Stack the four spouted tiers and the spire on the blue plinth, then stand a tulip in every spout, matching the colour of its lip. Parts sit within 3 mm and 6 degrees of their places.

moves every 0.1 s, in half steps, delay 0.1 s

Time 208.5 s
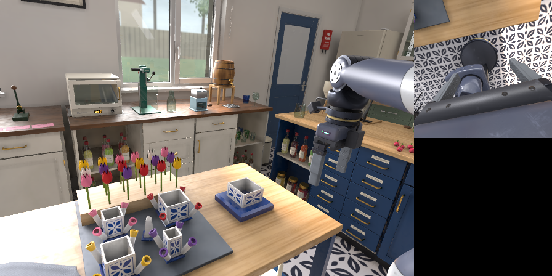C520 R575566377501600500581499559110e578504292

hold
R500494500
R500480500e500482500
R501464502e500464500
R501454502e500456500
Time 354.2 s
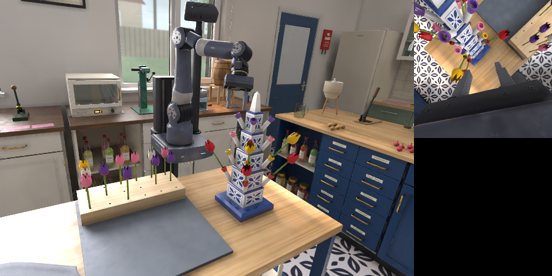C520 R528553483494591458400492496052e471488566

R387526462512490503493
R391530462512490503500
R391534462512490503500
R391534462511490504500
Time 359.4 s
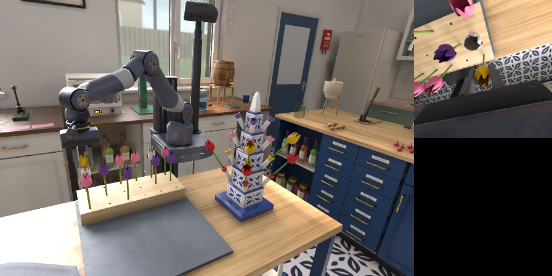C520 R398599439500600500413500450029e437516511

R524430515499498498500
R546438525499498496500
R575440526498498491500
R594442519495496486500
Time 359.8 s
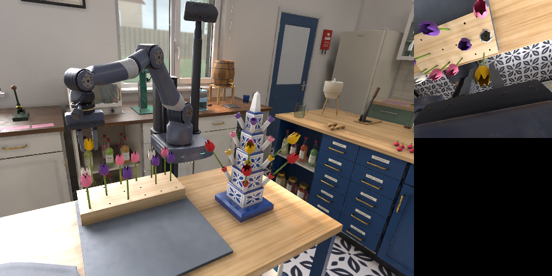C520 R405585443502600500414502449029e441510516

R609444506492496483500
R615450494492496479500
R616456491493496478500
R618458497493496478500
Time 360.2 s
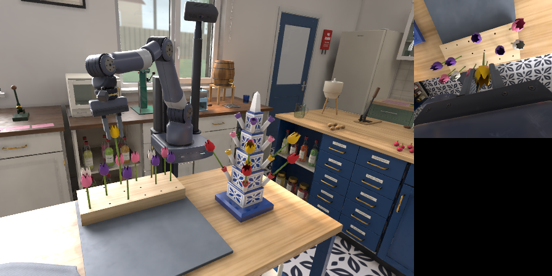C520 R429573443516599494416510446029e449502524

R617460512496496478500
R618464527497496480500
R617464532498496481500
R614464529496496481500
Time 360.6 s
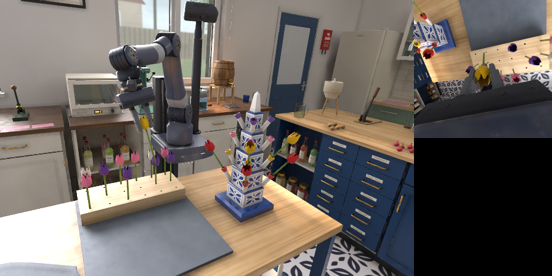C520 R454565446530595492420520444029e457497531

R617462520493496480500
R617462510490498480500
R617466510488498481500
R616470518490496483500
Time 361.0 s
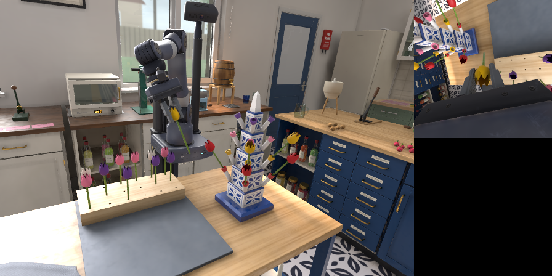C520 R480557450543589487425528440029e464493540

R607482530498496487500
R590496537503496490500
R566508531
R540514517500498497500
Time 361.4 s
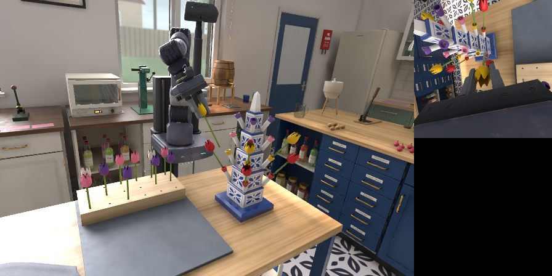C520 R502555457551585487429533438029e468491547

R520510507
hold
hold
hold
hold
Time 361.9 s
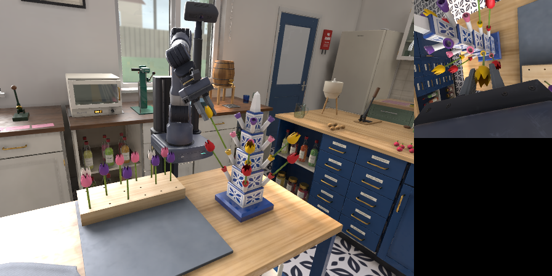C520 R506556458551585487430533437029e469491549

hold
R497500500
hold
R497500500
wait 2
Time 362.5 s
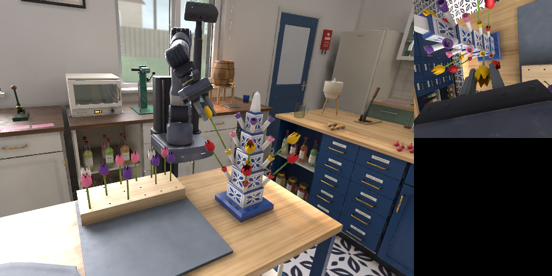C520 R506557458551585487430533437029e469491548

R502504503503498498500
R507512502505496496500
R512522499
R518528497502500499500
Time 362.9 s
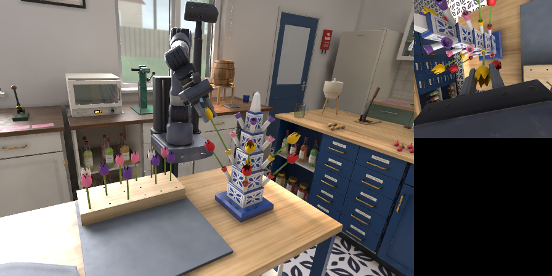C520 R507558458553584490431535437029e469491547

R520532497
R518532497
R516530498
R515526496
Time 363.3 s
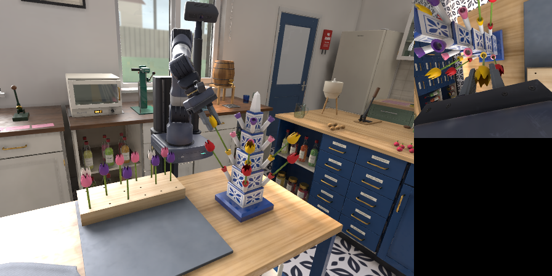C520 R511565457553584491431536437029e470492544

R512520499
R507512500
R503504500
R500500500
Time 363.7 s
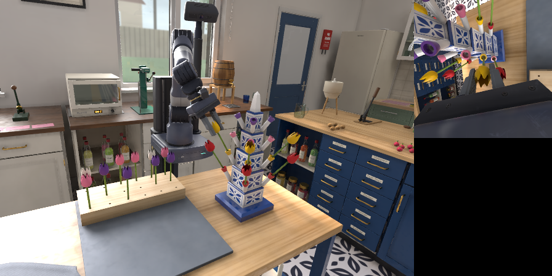C520 R513569456553584491431536437029e471492542

hold
hold
R500500500500500500523
hold
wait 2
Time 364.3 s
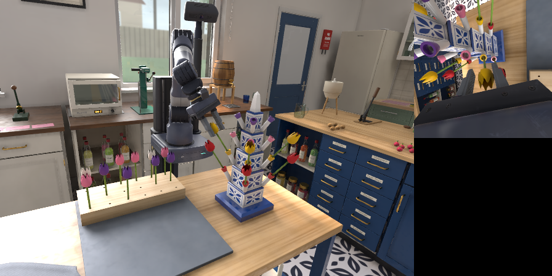C520 R514570456553584491431536437043e471493541

hold
hold
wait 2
R488484504
R475468506
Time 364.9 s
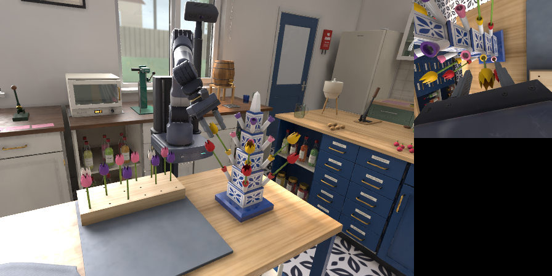C520 R513569456553584491431536437052e471493541

R466458508
R464458509
R460474517497504502500
R454496525494508505493
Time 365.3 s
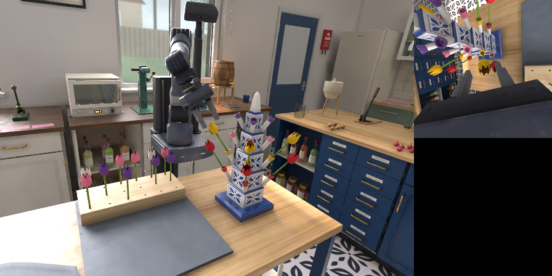C520 R506561458553584490431536437052e469491545

R437522532488516511500
R422544536484524515500
R415560534481528514500
R411568532479528516500
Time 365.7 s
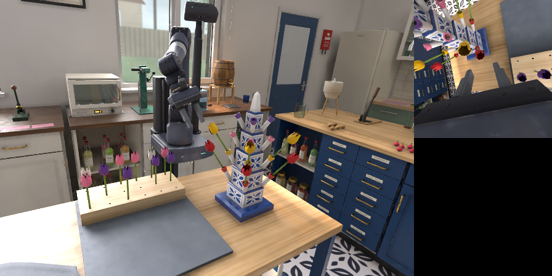C520 R491567465543586474420524445045e468489558

R412568529479528516500
R413566528478528514500
R418562527477526512500
R430554523480522510500
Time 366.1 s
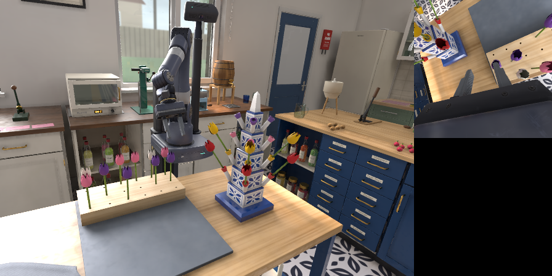C520 R473582471528584453409508460045e468488569

R450546517486516508500
R473534508494510505500
R488520504
R496506501
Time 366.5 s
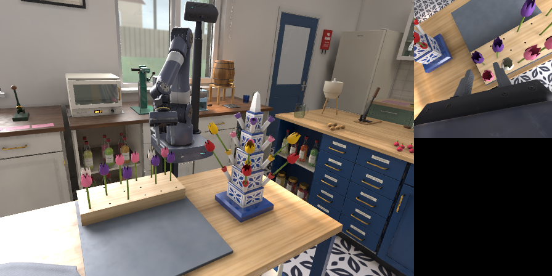C520 R463591474519580443405500469045e468488570

hold
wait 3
R502500499
hold
hold
